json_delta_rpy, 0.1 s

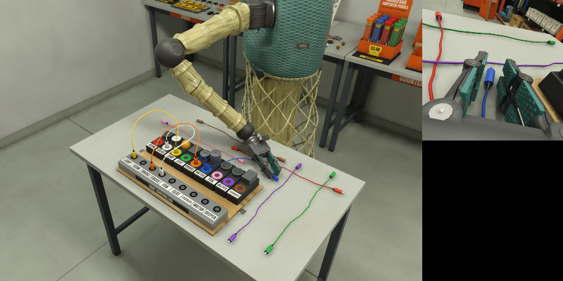R 656 -215 32, 88 37 -31, 39 -92 0, 27. Base. Camera 1741 -568 1034, -80 7 -60, 10 100 -1

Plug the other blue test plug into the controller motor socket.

{"arm": {"position": {"x": 1.5, "y": 0.8, "z": -1.8}}}
